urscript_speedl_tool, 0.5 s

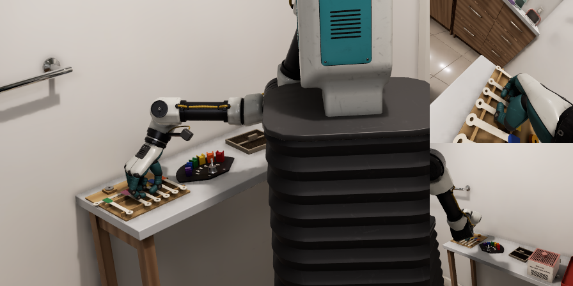R -251 828 1675, 0 100 0, -76 -1 -65, 5, tips 17 32 107, 18 61 108, 6 43 74, -10 40 66, -22 39 60. Base. Camera 840, -3 38 92, 100 9 0

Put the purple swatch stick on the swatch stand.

speedl(in_tool([0.000, 0.000, 0.000, 0.00, 0.00, 0.00]), a=5)
rq_move(255)
set_thumb([0.000, 0.011, -0.001])
set_index([0.000, -0.011, 0.000])
set_middle([0.000, 0.000, 0.000])
set_ring([0.000, 0.000, 0.000])
set_little([0.000, 0.000, 0.000])
set_base([0.000, 0.000, 0.000])
